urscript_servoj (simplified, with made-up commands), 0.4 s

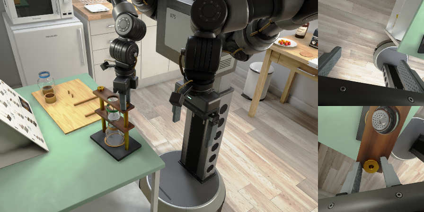R joints 121 -15 -121 93 -49 29 -109, 455 73 252, 0 0 -100, -78 -62 0, 37. L joints -31 136 32 105 -70 34 137, 472 431 380, 0 0 -100, 0 -100 0, 110. Torso joints 768. Base. Camera 881 794 820, -52 -64 -57, -79 61 5
right: servoj([2.1192, -0.2592, -2.1075, 1.6174, -0.8628, 0.4981, -1.9054])
right: rq_move(169)
left: servoj([-0.5453, 2.3760, 0.5528, 1.8400, -1.2139, 0.5941, 2.3869])
left: rq_move(0)
set_torso([0.768])
set_base([0.000, 0.000, 0.0000])

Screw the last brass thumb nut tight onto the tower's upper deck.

right: servoj([2.1631, -0.2795, -2.1743, 1.6339, -0.7618, 0.5189, -2.5033])
left: servoj([-0.5480, 2.3762, 0.5534, 1.8404, -1.2121, 0.5922, 2.3886])
set_torso([0.769])
set_base([0.000, 0.000, -0.0002])
